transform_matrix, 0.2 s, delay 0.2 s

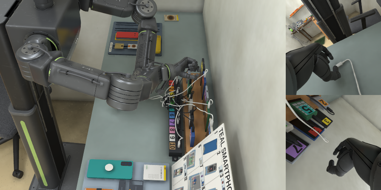R 611 19 234, 98 -12 -14, 12 99 0, 9, tips 14 24 90, 15 55 91, 5 36 63, -8 34 56, -18 33 50. L 282 13 27, -7 14 -99, 95 32 -2, 12, tips 14 -22 90, 14 -57 91, 6 -37 62, -8 -34 55, -18 -33 50. Base. Camera 492 -991 1109, -7 70 -71, 99 11 0
right matrix: -0.142 0.123 0.982 0.611 0.015 0.992 -0.122 0.019 -0.990 -0.003 -0.142 0.234; gripper: 0.009; thumb: 0.014 0.024 0.090; index: 0.015 0.055 0.091; middle: 0.005 0.036 0.063; ring: -0.008 0.034 0.056; little: -0.018 0.033 0.050
left matrix: -0.310 0.948 -0.070 0.282 0.938 0.317 0.140 0.013 0.155 -0.023 -0.988 0.027; gripper: 0.012; thumb: 0.014 -0.022 0.090; index: 0.014 -0.057 0.091; middle: 0.006 -0.037 0.062; ring: -0.008 -0.034 0.055; little: -0.018 -0.033 0.050
base: 0.000 0.000 0.000

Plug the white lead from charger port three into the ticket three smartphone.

right matrix: -0.141 0.123 0.982 0.611 0.014 0.992 -0.122 0.019 -0.990 -0.004 -0.142 0.234; gripper: 0.008; thumb: 0.014 0.024 0.091; index: 0.014 0.054 0.091; middle: 0.005 0.037 0.062; ring: -0.008 0.034 0.055; little: -0.018 0.033 0.049
left matrix: -0.622 0.770 -0.143 0.284 0.760 0.637 0.129 0.014 0.191 -0.028 -0.981 0.029; index: 0.014 -0.056 0.091
